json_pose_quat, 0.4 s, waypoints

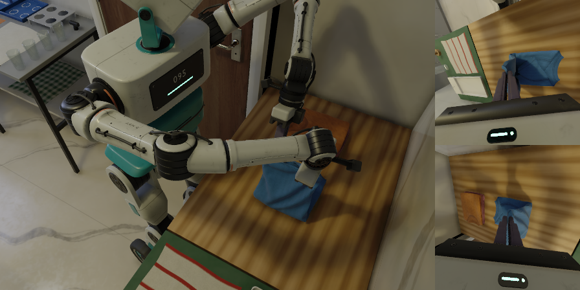R 541 98 210, -9 40 -91, 10 -91 -41, 6. L 424 94 206, 10 -37 -93, -10 92 -37, 4. Base. Camera 702 -506 1013, -41 49 -77, 77 64 -1
{"right": {"position": [0.541, 0.098, 0.210], "rotation": [0.207, -0.976, -0.057, 0.035], "gripper": 0.006}, "left": {"position": [0.424, 0.094, 0.206], "rotation": [0.038, -0.059, 0.979, -0.189], "gripper": 0.004}, "base": [0.000, 0.000, 0.000]}

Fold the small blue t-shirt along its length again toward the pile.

{"right": {"position": [0.543, 0.088, 0.210], "rotation": [0.207, -0.977, -0.049, 0.032], "gripper": 0.007}, "left": {"position": [0.425, 0.086, 0.206], "rotation": [0.034, -0.050, 0.980, -0.191], "gripper": 0.003}, "base": [0.000, 0.000, 0.023]}
